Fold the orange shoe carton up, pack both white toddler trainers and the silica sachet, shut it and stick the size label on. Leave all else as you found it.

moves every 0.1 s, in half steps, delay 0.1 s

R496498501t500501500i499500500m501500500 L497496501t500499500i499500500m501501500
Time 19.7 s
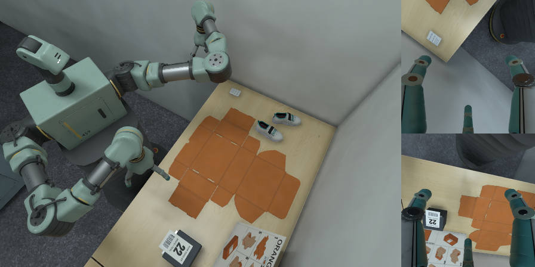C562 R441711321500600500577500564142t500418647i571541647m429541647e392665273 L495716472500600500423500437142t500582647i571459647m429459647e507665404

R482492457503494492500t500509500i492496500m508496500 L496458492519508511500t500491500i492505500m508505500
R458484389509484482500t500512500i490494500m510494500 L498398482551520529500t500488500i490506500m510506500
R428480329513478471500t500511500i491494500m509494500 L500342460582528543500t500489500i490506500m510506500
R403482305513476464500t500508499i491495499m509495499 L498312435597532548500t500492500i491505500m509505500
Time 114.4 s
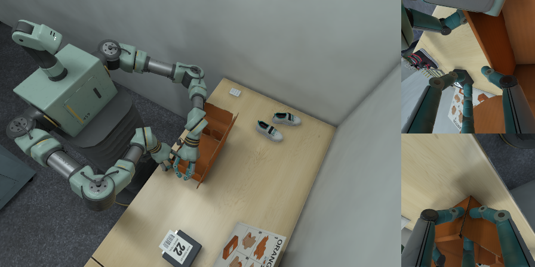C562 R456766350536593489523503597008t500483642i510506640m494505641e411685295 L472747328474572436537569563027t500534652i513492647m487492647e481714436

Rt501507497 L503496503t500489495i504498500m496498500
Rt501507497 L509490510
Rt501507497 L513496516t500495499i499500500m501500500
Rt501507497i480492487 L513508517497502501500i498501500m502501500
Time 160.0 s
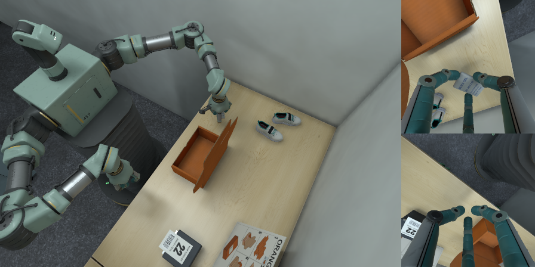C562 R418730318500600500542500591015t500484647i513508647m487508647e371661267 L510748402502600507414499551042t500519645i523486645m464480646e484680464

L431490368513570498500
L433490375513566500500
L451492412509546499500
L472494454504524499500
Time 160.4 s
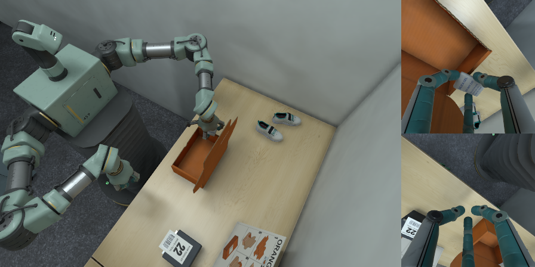C562 R418730318500600500542500591015t500484647i513508647m487508647e371661267 L499747380507599513441494581042t500519645i523486645m464480646e486678442

hold
L497496501500502500500
L499498504
hold
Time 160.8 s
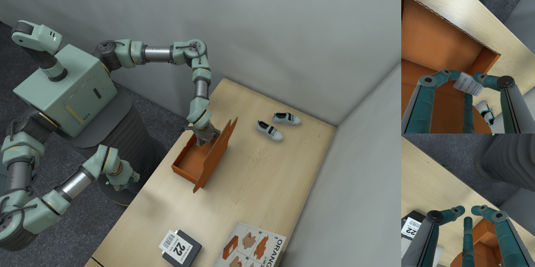C562 R418730318500600500542500591015t500484647i513508647m487508647e371661267 L496746374509599514450492586042t500519645i523486645m464480646e486678436

hold
hold
L499498502
Lm513510497
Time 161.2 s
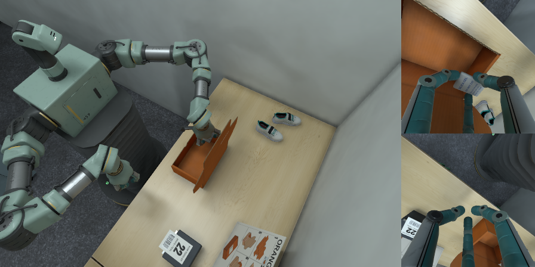C562 R418730318500600500542500591015t500484647i513508647m487508647e371661267 L496746374509599514451492587042t500519645i523486645m464480646e486678436

hold
hold
hold
L499538502
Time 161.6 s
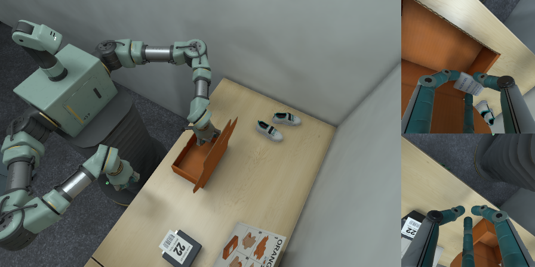C562 R418730318500600500542500591015t500484647i513508647m487508647e371661267 L496746374509599514450492586041t500519645i522486645m464481646e486678436

L500576500
L499610502500502500500
L500612500
L499592502i492505497m513508497
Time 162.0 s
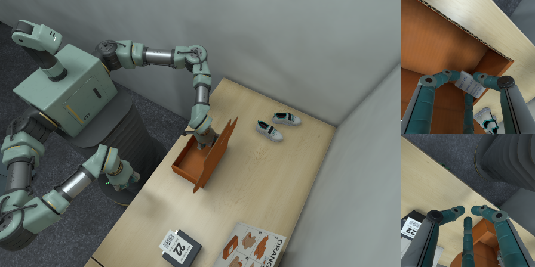C562 R418730318500600500542500591015t500484647i513508647m487508647e371661267 L496759374509599515451491587039t500519645i520488644m465481646e486685435

L497566501
L497546501
L497536501
L497522501t499493497i494503497m512510496
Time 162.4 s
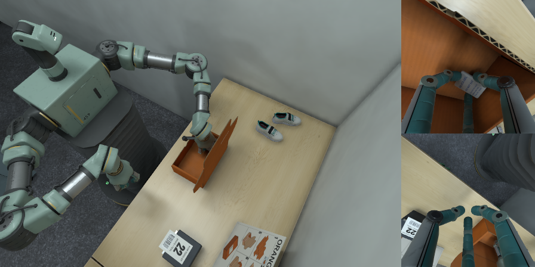C562 R418730318500600500542500591015t500484647i513508647m487508647e371661267 L496771374509599514451492587038t500519645i520489644m465480646e485694434

hold
hold
Li495502498m512509497
hold
hold
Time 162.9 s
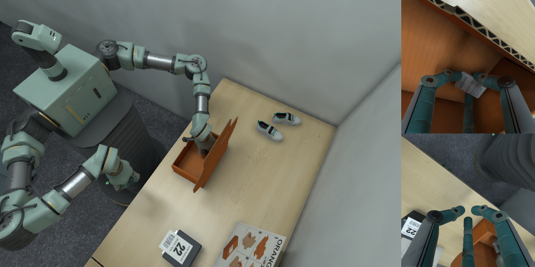C562 R418730318500600500542500591015t500484647i513508647m487508647e371661267 L496773374509599514451492587038t500520645i519489644m465481646e485696434

L499498502500500500500
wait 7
Lt500494498i497501499m508507498
Lt500498500i499500500m503502500
Lt500501500i501500500m499500500
Lt500502500i502499500m498499500
L497498501t500503499i504498500m497499499
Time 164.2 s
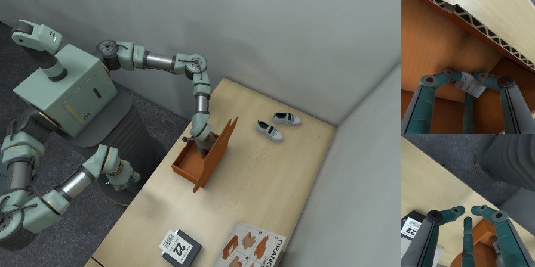C562 R418730318500600500542500591015t500484647i513508647m487508647e371661267 L496773374509599514451492587040t500521646i520489644m464480646e485696434

Lt500505500i506496501m497498500
Lt500518500i512492502m491495500
Lt500518501i511493502m492495501
Lt500512501m496497501
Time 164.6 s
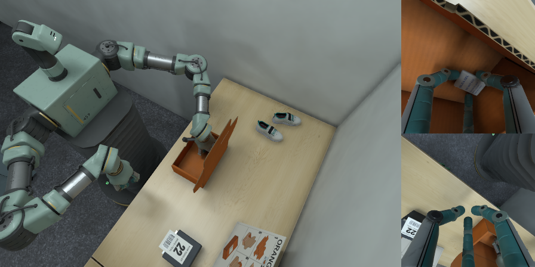C562 R418730318500600500542500591015t500484647i513508647m487508647e371661267 L496773374509599514451492587059t500532646i528484645m458477646e485696434

Li505497501m502500500
L499484502m505502500
L499440502m506503500
L499392504m506503500
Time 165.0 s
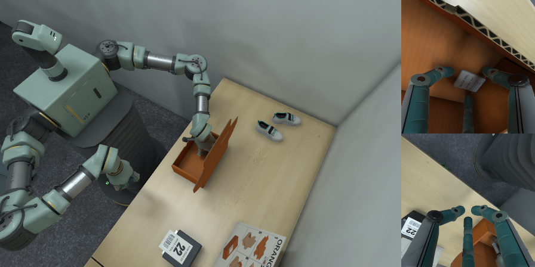C562 R418730318500600500542500591015t500484647i513508647m487508647e371661267 L496772374509599514451492587069t500540647i534481646m458476646e485694434

L497360503m507504500
L492354510499504502500t500506500i506496500m499500500
L477372540498516506500t500515499i513492500m490494500
L462392575495530509500t500517499i515491500m487492500
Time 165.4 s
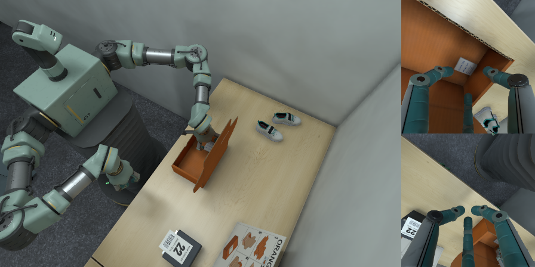C562 R418730318500600500542500591015t500484647i513508647m487508647e371661267 L496753374509599514452493587066t500541647i535480646m463479647e486682436

L450406601492540510500t500512500i511494500
L447412611490544509500
L444414612490546511500
L442414611491546512500
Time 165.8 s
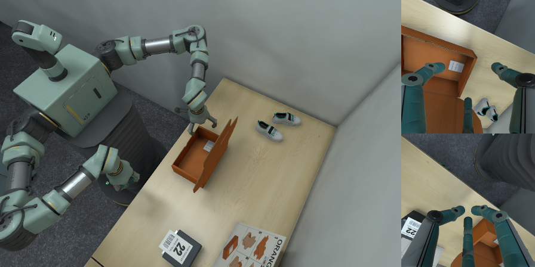C562 R418730318500600500542500591015t500484647i513508647m487508647e371661267 L489736388507599508470495595098t500557647i549472646m451472647e485673454

L442416611491546512500
L446422602491542512500
L461446571495530509500
hold
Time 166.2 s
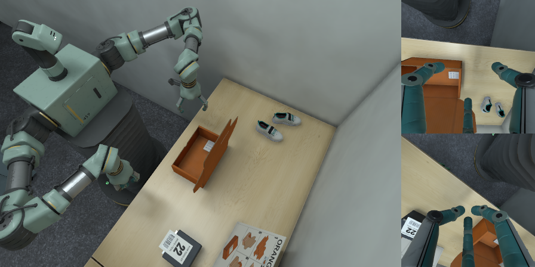C562 R418730318500600500542500591015t500484647i513508647m487508647e371661267 L480722406502600500496500600099t500558647i550472646m450471647e478668476

L491490512
L497496501
hold
hold
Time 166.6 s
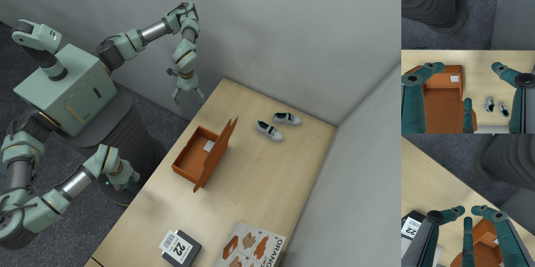C562 R418730318500600500542500591015t500484647i513508647m487508647e371661267 L478719411500600499503501600099t500558647i550472646m450471647e476668481

hold
hold
L496496501
hold
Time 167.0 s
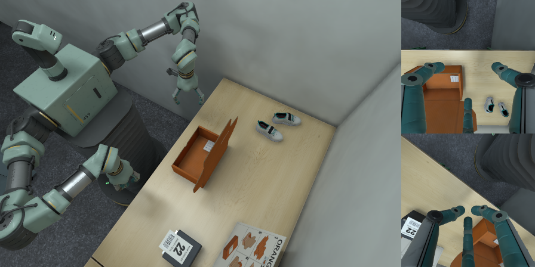C562 R418730318500600500542500591015t500484647i513508647m487508647e371661267 L478719411500600500503500600099t500558647i550472646m450471647e476667481

hold
L497496501
B503504497
B512513488
B523524476
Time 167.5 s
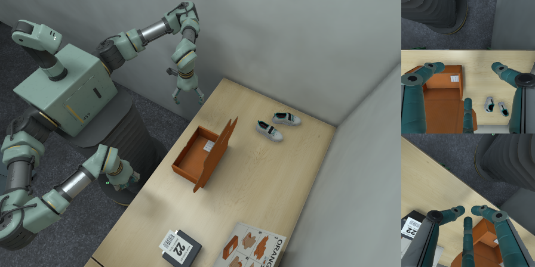C562 R418730318501600500542500591015t500484647i513508647m487508647e371661267 L478718411500600500504500600099t500558647i550472646m450471647e477667481

B532533467
L514506503 B537538463
B537539463
B533534466
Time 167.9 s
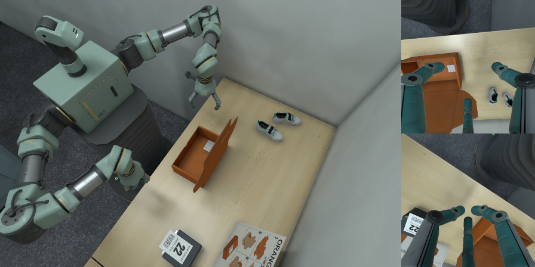C562 R431731317500600500551500586015t500484647i513508647m487508647e377661270 L500719403499600500513500599099t500558647i550472646m450471647e501668474

B525526474
B514515485
L484490498
hold
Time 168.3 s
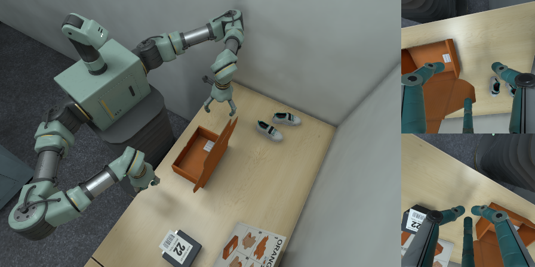C562 R438731315500600500557500582015t500484647i513508647m487508647e381661273 L513719397499600500520500598099t500558647i550472646m450471647e522667466

hold
hold
hold
hold
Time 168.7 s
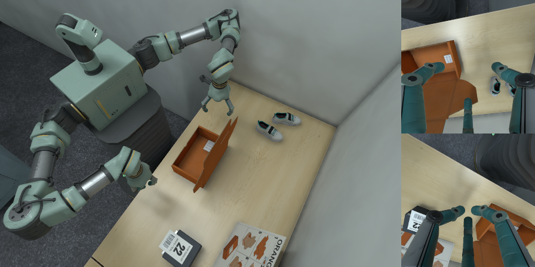C562 R437730315500600500557500583015t500484647i513508647m487508647e382661273 L511719397500600500520500598099t500558647i550472646m450471647e521667466

hold
hold
hold
L521468512
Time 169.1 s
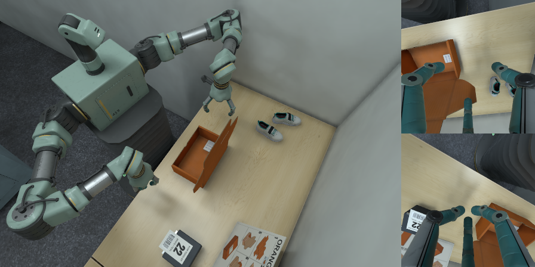C562 R437730315500600500556500583015t500484647i513508647m487508647e382661273 L511719397500600500520500598099t500558647i550472646m450471647e521667467

L554442520
L598430523
L628442517
L647464488501500498500
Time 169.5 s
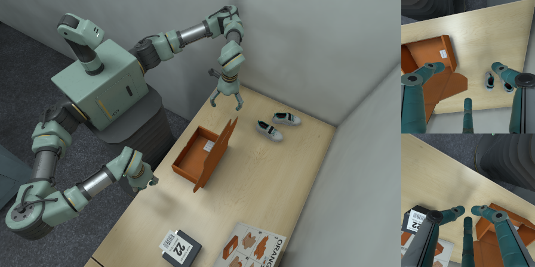C562 R437730315500600500556500583015t500484647i513508647m487508647e382661273 L522710400499600499520501598099t500558647i550472646m451471647e520665469

L651484459499500496500
L648510452495500492500
L640534466491500488500
L632564499488500485500
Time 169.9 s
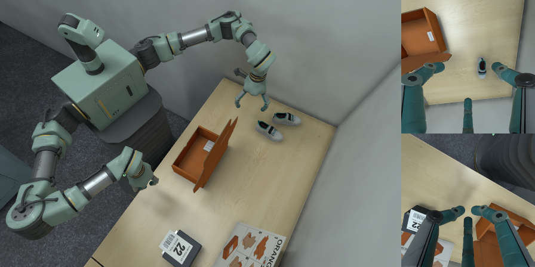C562 R437730315500600500557500583015t500484647i513508647m487508647e382661273 L550710394501600497520502598099t500558647i550472646m450471647e523667459

L625588531487500484500
L620602550485500484500
L616606555485500482500
L611604553485500482500
